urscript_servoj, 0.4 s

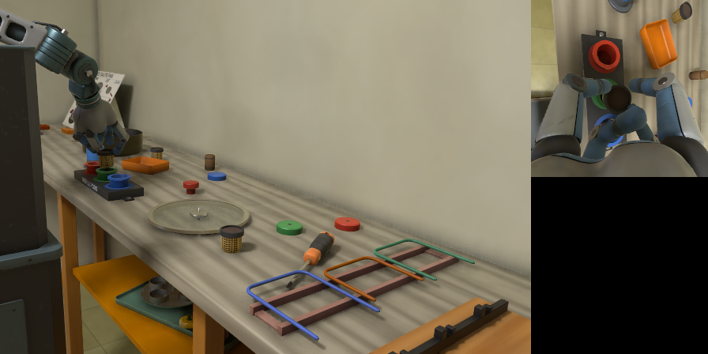R joints -2 102 2 122 -33 33 57, 323 -383 108, 40 -36 -84, -67 -74 0, 42, tips 0 -31 157, 33 0 157, 0 30 157, 24 0 98. Torso joints 535. Base. Camera -947 62 370, 76 -60 -24, -61 -79 4
servoj([-0.0388, 1.7772, 0.0270, 2.1253, -0.5774, 0.5709, 0.9911])
rq_move(189)
set_thumb([0.000, -0.031, 0.157])
set_index([0.033, 0.000, 0.157])
set_middle([0.000, 0.030, 0.157])
set_ring([0.024, 0.000, 0.098])
set_torso([0.535])
set_base([0.000, 0.000, 0.0000])

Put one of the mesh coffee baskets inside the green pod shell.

servoj([-0.0431, 1.7725, 0.0496, 2.1426, -0.5591, 0.5347, 0.9713])
rq_move(212)
set_thumb([0.000, -0.023, 0.154])
set_index([0.033, 0.000, 0.158])
set_middle([0.000, 0.017, 0.153])
set_ring([0.023, 0.000, 0.098])
set_base([0.000, 0.000, 0.0001])
